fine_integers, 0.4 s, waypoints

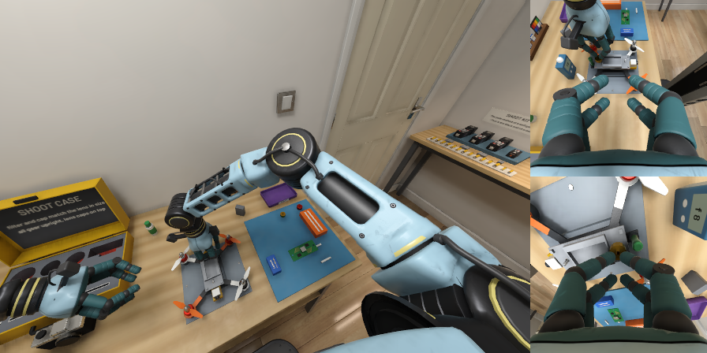R 451 7 889, -2 -12 -99, 96 -28 1, 5, tips 18 -12 132, 19 9 130, -19 10 131, -19 -10 131. L 392 192 992, -1 -79 -62, -100 2 0, 26, tips 19 21 131, 19 -21 131, -19 -21 131, -19 21 131. Base. Camera 126 -35 1460, 68 -32 -67, -42 -91 0
45073,728,88875,24492,18257,-1416,478,1808,-1154,13156,1857,944,13004,-1857,952,13064,-1857,-987,13080,39157,19206,99150,16571,-16973,8133,2551,1858,2080,13122,1857,-2092,13112,-1857,-2108,13106,-1857,2083,13096,0,0,0

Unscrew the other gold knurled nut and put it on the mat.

46850,1220,88275,11529,27770,-742,92,1904,-500,12773,1857,298,12690,-1857,111,12626,-1857,-14,12651,39269,19286,99130,16571,-17009,8130,2546,1858,2102,13128,1857,-2060,13141,-1857,-2081,13146,-1857,2139,13119,-7,21,3
